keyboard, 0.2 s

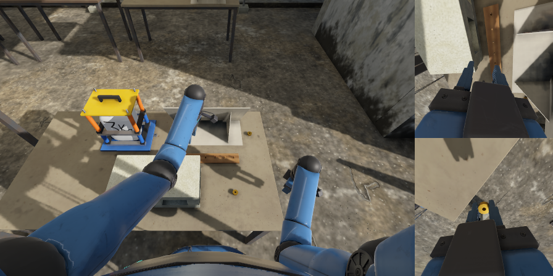R 369 835 314, 0 100 0, 66 0 75, 24. L -77 684 497, -14 98 -14, 33 18 93, 45. Base. Head 0 54. Camera 910, 0 81 58, 100 0 0

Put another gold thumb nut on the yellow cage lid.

R> x24 L> d34 f16 s25 e2 j1
